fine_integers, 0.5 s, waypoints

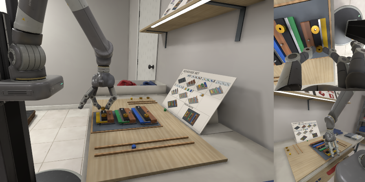R 401 -26 84, -3 0 -100, -99 12 3, 21, tips 0 -23 176, 30 105 171, 0 21 178, -30 109 169. Base. Camera 449 -776 341, 16 96 -23, 99 -16 4
40052,-2608,8363,20773,-23335,-334,2065,0,-2319,17627,3034,10542,17084,0,2075,17821,-3034,10932,16900,0,0,0

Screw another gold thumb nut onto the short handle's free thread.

40235,-2647,7557,20770,-23339,-333,585,0,-1895,17512,3034,10742,16984,0,1575,17721,-3034,10932,16800,0,-1,12
